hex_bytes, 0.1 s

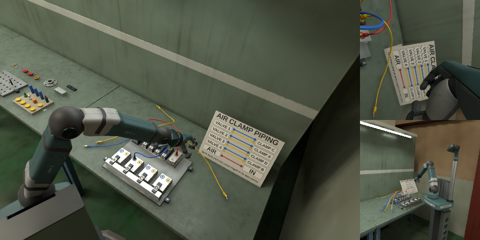R 140 851 660, 55 79 -26, 42 0 91, 16, tips 17 26 106, 18 69 108, 7 44 74. Base. Camera 1156, 6 70 72, 100 -9 0

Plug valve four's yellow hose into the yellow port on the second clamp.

7C18329228267FB822D5B800800800800800800800800800800800800
